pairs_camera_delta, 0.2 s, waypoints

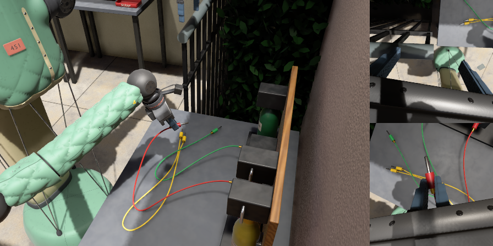R -37 5 1115, 43 58 70, 34 61 -71, 13. L 17 -434 1301, 3 75 66, -48 59 -65, 110. Base. Camera 993, -3 -75 -66

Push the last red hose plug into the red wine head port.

R: position x=+15 y=+17 z=-61 rotation rx=+0.0 ry=+7.4 rz=+6.6 grip=-13 | L: position x=+0 y=+0 z=+0 | base forward=+0 left=+0 turn_left=+0.0
